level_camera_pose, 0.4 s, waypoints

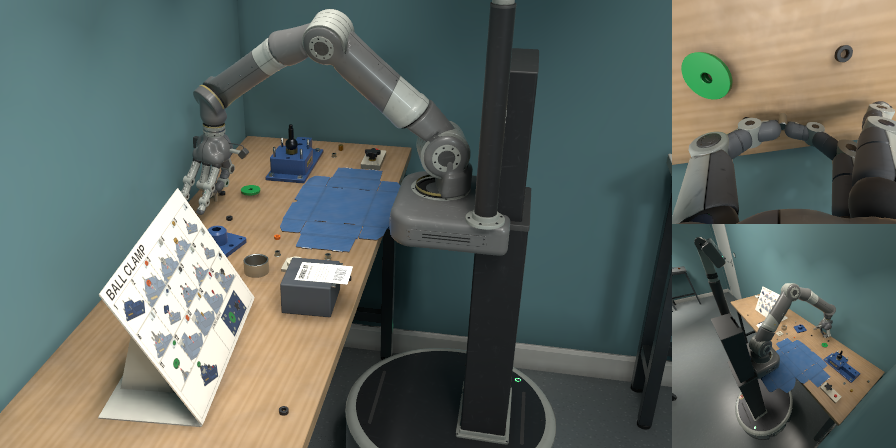R -342 917 1997, -6 100 3, -44 0 -90, 4, tips 0 -16 158, 30 113 166, 0 11 161, -30 115 165. Base. Camera 953, 0 45 89, 100 1 0
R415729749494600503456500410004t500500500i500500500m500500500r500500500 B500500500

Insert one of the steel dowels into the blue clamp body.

R430724757496600506423501436000t500508496i500503498m500488493r500496503
